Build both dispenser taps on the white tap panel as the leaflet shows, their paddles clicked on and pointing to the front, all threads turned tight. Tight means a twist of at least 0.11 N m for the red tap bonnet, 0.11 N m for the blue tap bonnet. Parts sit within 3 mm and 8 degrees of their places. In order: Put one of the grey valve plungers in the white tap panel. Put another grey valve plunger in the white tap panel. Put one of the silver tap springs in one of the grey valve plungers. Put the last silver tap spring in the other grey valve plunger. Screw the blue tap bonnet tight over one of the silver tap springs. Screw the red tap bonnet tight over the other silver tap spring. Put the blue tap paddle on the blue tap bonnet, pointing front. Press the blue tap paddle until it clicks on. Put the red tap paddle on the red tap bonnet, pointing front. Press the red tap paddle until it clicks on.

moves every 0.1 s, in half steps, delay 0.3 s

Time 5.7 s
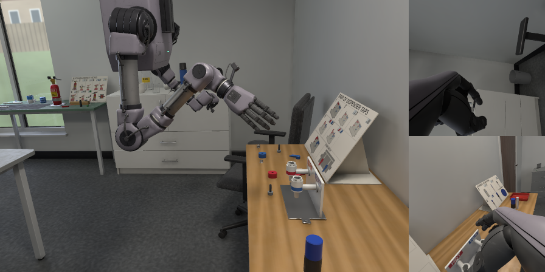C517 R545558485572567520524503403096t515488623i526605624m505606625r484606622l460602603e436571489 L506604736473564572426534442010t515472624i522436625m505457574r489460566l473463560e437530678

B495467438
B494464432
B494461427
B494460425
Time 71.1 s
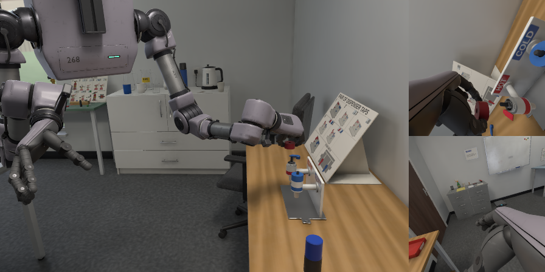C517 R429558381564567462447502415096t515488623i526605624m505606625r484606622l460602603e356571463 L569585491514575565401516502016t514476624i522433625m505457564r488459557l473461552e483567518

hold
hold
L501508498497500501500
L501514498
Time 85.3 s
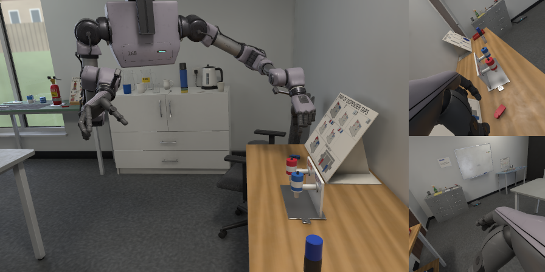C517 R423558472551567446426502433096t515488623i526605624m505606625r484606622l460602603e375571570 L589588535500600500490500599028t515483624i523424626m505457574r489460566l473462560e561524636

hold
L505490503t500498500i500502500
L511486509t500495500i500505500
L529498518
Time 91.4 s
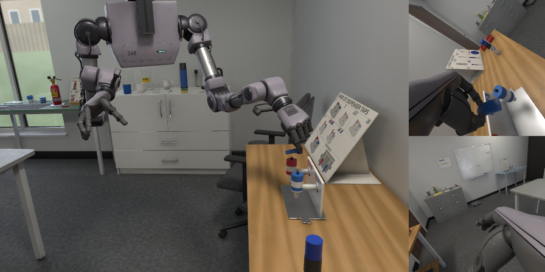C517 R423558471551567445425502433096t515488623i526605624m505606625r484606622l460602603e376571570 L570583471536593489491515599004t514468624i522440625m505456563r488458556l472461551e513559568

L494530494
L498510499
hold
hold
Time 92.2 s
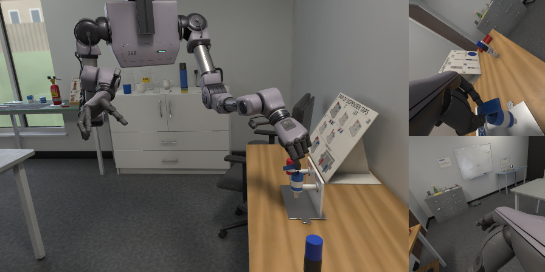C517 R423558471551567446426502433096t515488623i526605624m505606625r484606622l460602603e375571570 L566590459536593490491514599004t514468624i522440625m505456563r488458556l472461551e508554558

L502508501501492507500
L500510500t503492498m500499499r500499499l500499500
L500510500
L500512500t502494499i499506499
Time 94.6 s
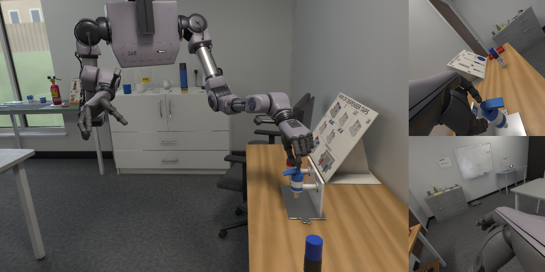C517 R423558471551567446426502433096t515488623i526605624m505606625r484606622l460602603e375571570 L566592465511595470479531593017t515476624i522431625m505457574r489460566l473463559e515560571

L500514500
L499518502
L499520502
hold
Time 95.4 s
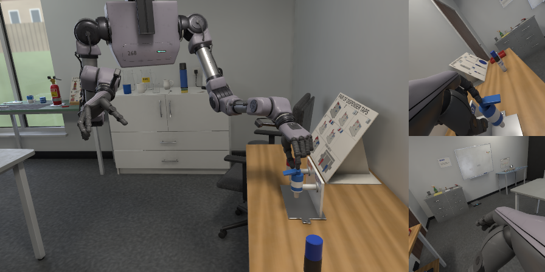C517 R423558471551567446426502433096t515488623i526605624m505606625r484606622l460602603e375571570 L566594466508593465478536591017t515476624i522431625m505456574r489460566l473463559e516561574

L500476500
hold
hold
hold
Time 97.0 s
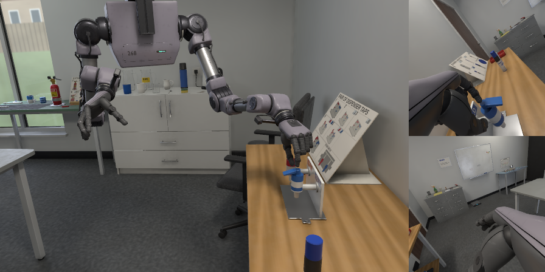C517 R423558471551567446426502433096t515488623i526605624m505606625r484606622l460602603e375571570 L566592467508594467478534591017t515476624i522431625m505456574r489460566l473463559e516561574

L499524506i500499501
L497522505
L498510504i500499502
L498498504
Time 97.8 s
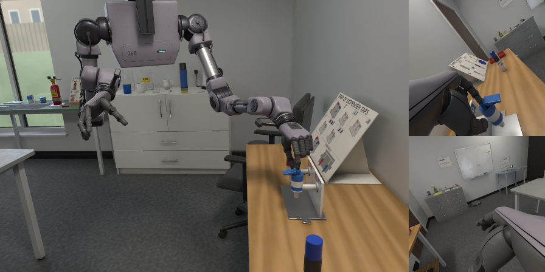C517 R423558471551567446426502433096t515488623i526605624m505606625r484606622l460602603e375571570 L566594466508594466479535591017t515476624i522430626m505456574r489460566l473463559e516561574

hold
hold
L500486509
L500474521500498500500
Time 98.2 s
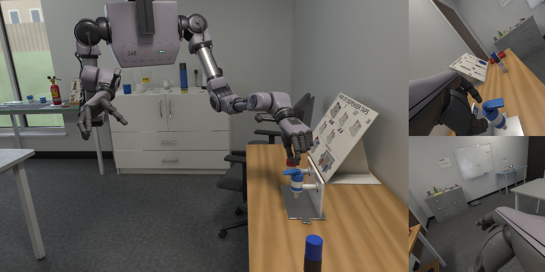C517 R423558471551567446426502433096t515488623i526605624m505606625r484606622l460602603e375571570 L566590466508594467479534592017t515476624i522431626m505456574r489460566l473463559e516561574

L504474543503494495500
L508480564507490488500
L515496586512482479500
L521514598515476472500
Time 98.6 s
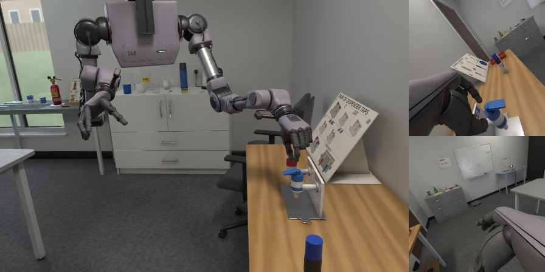C517 R423558471551567446426502433096t515488623i526605624m505606625r484606622l460602603e375571570 L566587469508594467478534591017t515476624i522431626m505456574r489460566l473463559e517562576

L525532600518470467500
L526546594522466464500
L524560584525466463500
L526572581527466463500
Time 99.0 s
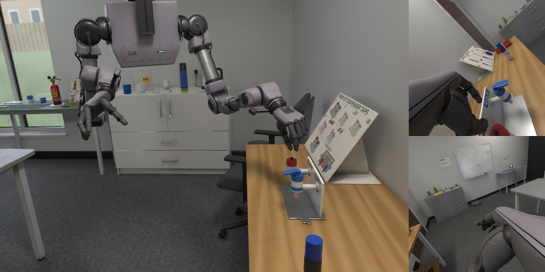C517 R423558471551567446426502433096t515488623i526605624m505606625r484606622l460602603e375571570 L570586487526594476472531591017t515476624i522431626m505456574r489460566l473463559e514567589

L525580575527468467500
L526584569525472471500
L528580557519478478500
L532572545513486484500
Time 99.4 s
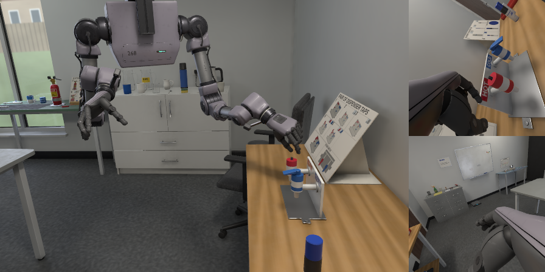C517 R423558471551567446426502433096t515488623i526605624m505606625r484606622l460602603e375571570 L577598507553585502456525586017t515476624i522431626m505456574r489460566l473463559e505570599

L529554530509492491500
L520534518
L510516508
hold
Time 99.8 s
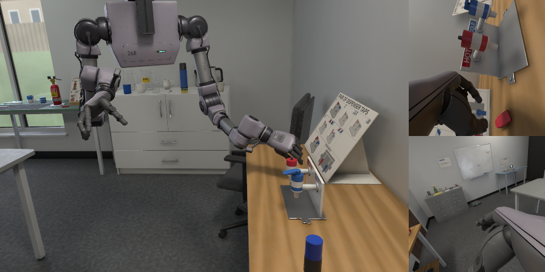C517 R423558471551567446426502433096t515488623i526605624m505606625r484606622l460602603e375571570 L584614521564573524446521581017t515476624i522431626m505456574r489460566l473463559e505570601

hold
hold
hold
L506508501
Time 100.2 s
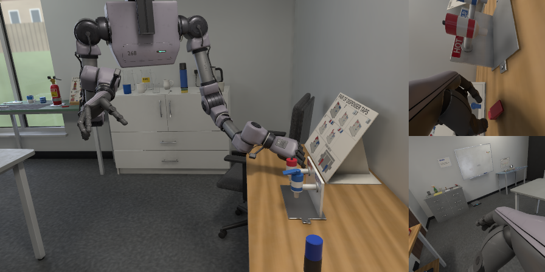C517 R423558471551567446426502433096t515488623i526605624m505606625r484606622l460602603e375571570 L587619523565572526445520581017t515476624i522431626m505456574r489460566l473463559e507570601

L511518504499500502500
L516520504
L517522507
L515520506
L513516505t500499500i500501500
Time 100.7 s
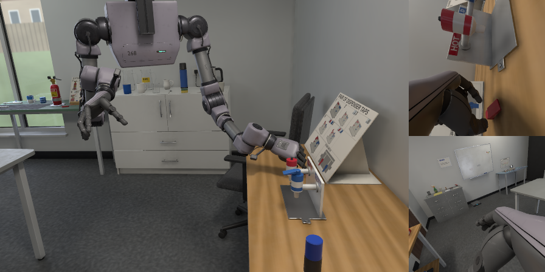C517 R423558471551567446426502433096t515488623i526605624m505606625r484606622l460602603e375571570 L588622524564572526445520581017t515476624i522431626m505456574r489460566l473463559e508570601

L508510502t500495500i500505500
L504506502
L502502501t500496500i500505500
Lt500496500i500505500
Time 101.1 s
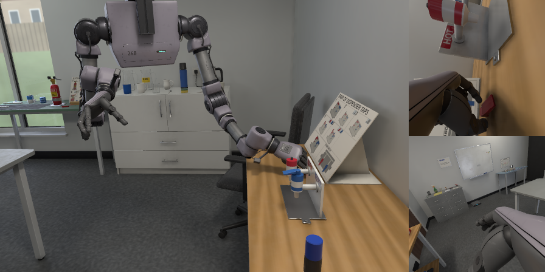C517 R423558471551567446426502433096t515488623i526605624m505606625r484606622l460602603e375571570 L592625525564572526445520581016t515475624i522431626m505456574r489460566l473463559e510569600

Lt500496500i500505500
Li500505500
Lt500501500i500502500
Lt500496499i499505498
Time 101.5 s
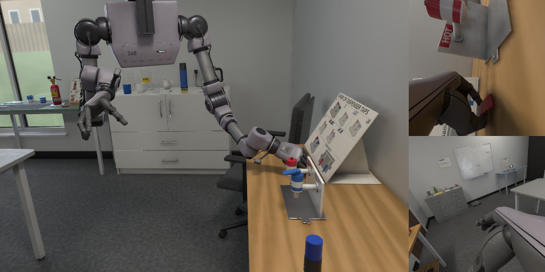C517 R423558471551567446426502433096t515488623i526605624m505606625r484606622l460602603e375571570 L592626525564572526445520581008t515470624i522438626m505456574r489460566l473463559e511569600

Lt501491498i499508497m500500497r500500497l500500498
hold
L500498500t501490498i499507498m500500497r500500497l500500497
L500486500i499508498m500500497r500500497
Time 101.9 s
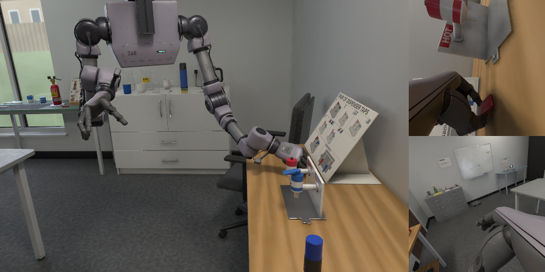C517 R423558471551567446426502433096t515488623i526605624m505606625r484606622l460602603e375571570 L592626525564572526445520581006t515470624i522440625m505456574r489460566l473463559e511569600

L497468496m500500497l500500498
L492444486t502493498i499509497m500500497r500500497l500500498
L484424475
L473414458498502499500m500500497r500499497l500499498
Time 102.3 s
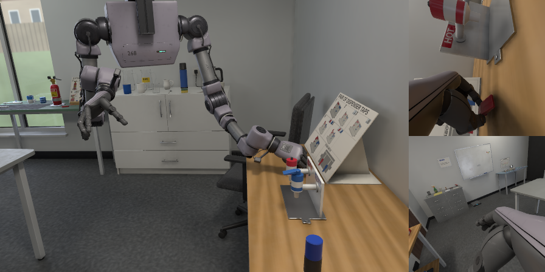C517 R423558471551567446426502433096t515488623i526605624m505606625r484606622l460602603e375571570 L592624525564572526445520581004t514467624i522440626m505456570r489460562l473463556e511569600

L464416446500508500500
L459416438501526498500
L454420434501544498500t502491497m500500497r500499498l500499498
L454430434502552501500
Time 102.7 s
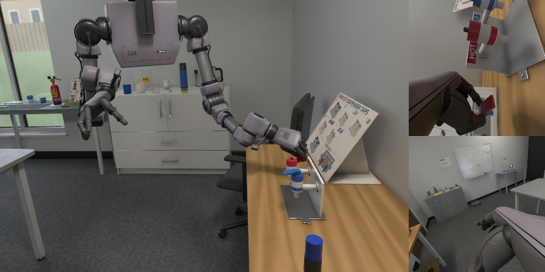C517 R423558471551567446426502433096t515488623i526605624m505606625r484606622l460602603e375571570 L587607518565572524446521582005t514468624i522441626m505456566r488459558l473462554e508570599

L456436430502556501500
L459446429500548500500t502492498m500499499r500499499l500499499
L462464436500536500500
L471494452500520500500
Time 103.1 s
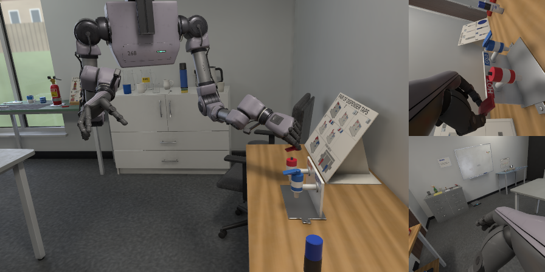C517 R423558472551567446426502433096t515488623i526605624m505606625r484606622l460602603e375571570 L577590503569572502476520595004t514468624i522441626m505456563r488458556l473461552e503570596

L480518466
L489532483
L495530493
L498520499
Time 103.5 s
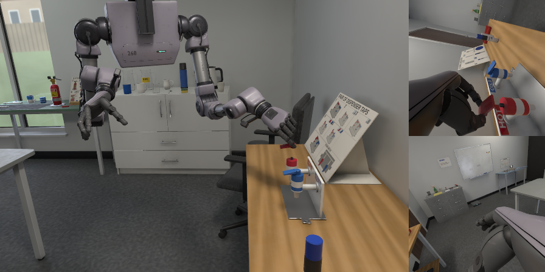C517 R423558471551567446426502433096t515488623i526605624m505606625r484606622l460602603e375571570 L570585490568572487498520598005t514468624i522441626m505455563r488457556l472460551e500570589

L500508500
hold
hold
L502500501498498504500
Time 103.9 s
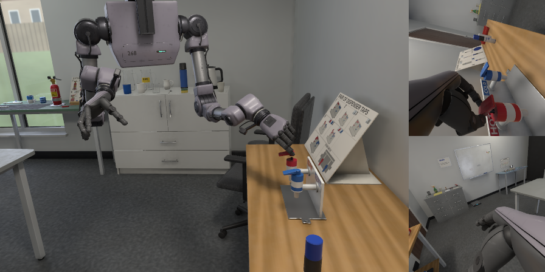C517 R423558472551567446426502433096t515488623i526605624m505606625r484606622l460602603e375571570 L569590488568572487498520598005t514468624i522441626m505455563r488457556l472460551e498569588

L502500501497494505500
L503502499495492504500
L501504498495490504500
L500506500498492504500
L500508500
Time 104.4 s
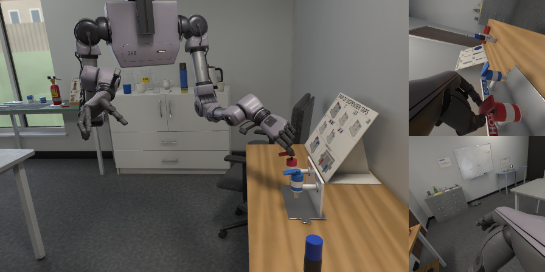C517 R423558472551567446426502433096t515488623i526605624m505606625r484606622l460602603e375571570 L569591488567573488495521598005t514468624i522441626m505455563r488457556l472460551e499569588

L500512500
L500512500t502493499i499506498
L500508500t501498499i500502499
Lt500501500i500499500
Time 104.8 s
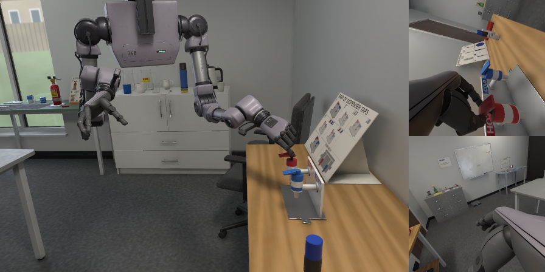C517 R423558471551567446426502433096t515488623i526605624m505606625r484606622l460602603e375571570 L569592488566574489490523597005t514468624i522441626m505455563r488457556l472460551e498569587

L502502501499500502500
Lt500501500i500499500
L500500500t500501500i500499500
Lt500503500i500497500
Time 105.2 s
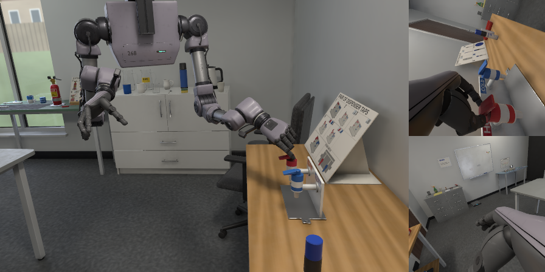C517 R423558471551567446426502433096t515488623i526605624m505606625r484606622l460602603e375571570 L569594488566574490490523597006t515469624i522440626m505455563r488457556l472460551e498569587

Lt500506500i501493500m500501503r500501503l500501502
Li501493500m500501507r500501505l500501504
Lm500502508r500501506l500501505
Lm500501507r500501506l500501505
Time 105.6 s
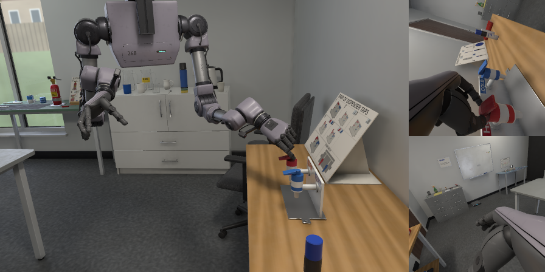C517 R423558471551567446426502433096t515488623i526605624m505606625r484606622l460602603e375571570 L569594488565575489490523597009t514471624i522438626m505455563r488457556l472460551e499569587

L504496502497504510500m500500505r500501505l500501504
L510490503492512532500r500501504l500501503
L515486510486518550500m500499502
L516486520485524560500l500500501
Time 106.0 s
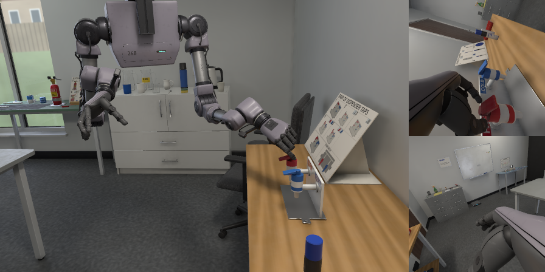C517 R423558471551567446426502433096t515488623i526605624m505606625r484606622l460602603e375571570 L569594488565575489490523597016t514476624i522431626m505457571r488459562l473462556e499569587

L511492529484526562500
L510496535486524559500
L508502532489516544500
L505504516494508524500
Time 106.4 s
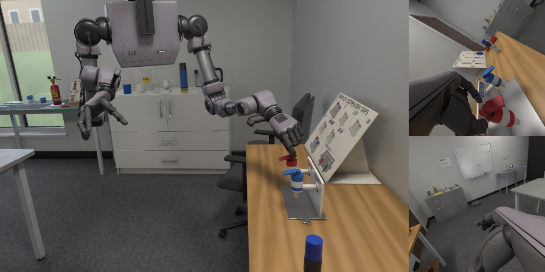C517 R423558471551567446426502433096t515488623i526605624m505606625r484606622l460602603e375571570 L571592490536590476493528596017t514476624i522431626m505457574r489460566l473462559e514567594

L500512504
L498516499
L500518500
L501522503
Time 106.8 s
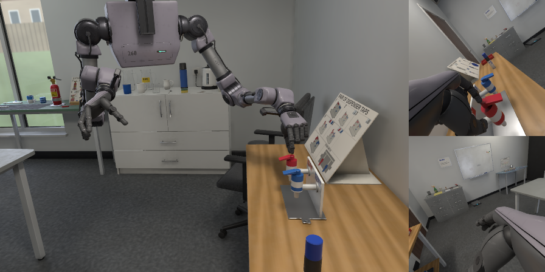C517 R423558472551567446426503433096t515488623i526605624m505606625r484606622l460602603e375571570 L571592495503594466495534594017t514476624i522431626m505456574r489460566l473462559e532561606

L500526504
hold
L500516504
L498504504
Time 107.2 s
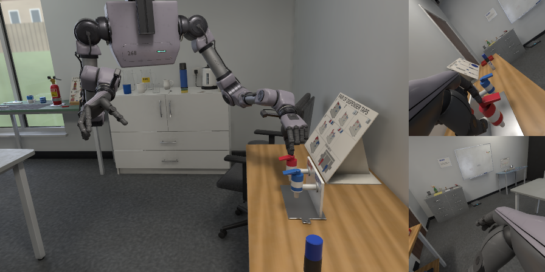C517 R423558471551567446426502433096t515488623i526605624m505606625r484606622l460602603e375571570 L571594495502593464495536593018t514476624i522430625m505456574r489460566l473462559e532561606

L499492502
L498478499
L501474498
L502486501
